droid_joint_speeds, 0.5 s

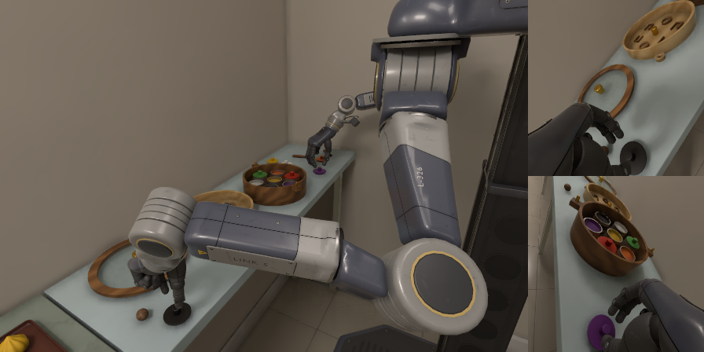R joints 86 70 -107 102 89 -47 -38, 416 -273 40, 1 0 -100, 66 75 1, 25, tips 15 27 124, 24 68 125, 6 65 125, -10 41 66, -21 39 59. L joints 100 51 -74 86 76 -74 -47, 397 481 56, 0 0 -100, -93 37 0, 32, tips 15 -23 125, 23 -70 126, 7 -70 125, -10 -40 66, -21 -39 59. Torso joints 623. Base. Camera 30 731 448, 50 -78 -39, -85 -52 -5

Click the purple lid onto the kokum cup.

[-0.01, -0.07, -0.04, -0.07, -0.02, 0.02, -0.08, 0.93, 0.000, 0.017, -0.001, 0.000, -0.018, -0.001, 0.000, -0.017, 0.000, 0.000, 0.000, 0.000, 0.000, 0.000, 0.000, 0.00, 0.00, 0.00, 0.00, 0.00, 0.00, 0.00, 0.66, 0.000, 0.000, 0.000, 0.000, 0.000, 0.000, 0.000, 0.000, 0.000, 0.000, 0.000, 0.000, 0.000, 0.000, 0.000, 0.000, 0.000, 0.000, 0.000]
